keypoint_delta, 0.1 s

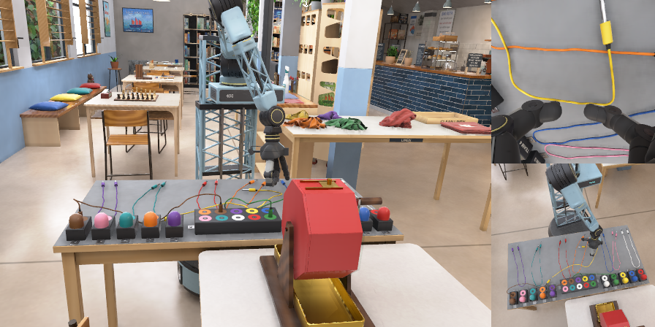R 135 555 1460, 6 98 -20, 33 17 93, 29, tips 0 -28 158, 30 124 157, 0 25 160, -30 125 157. Base. Camera 614, 1 31 95, 100 -4 0

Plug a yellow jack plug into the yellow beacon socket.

R493501504515498499497499494t500500500i500500500m500500500r500501500 B500500500
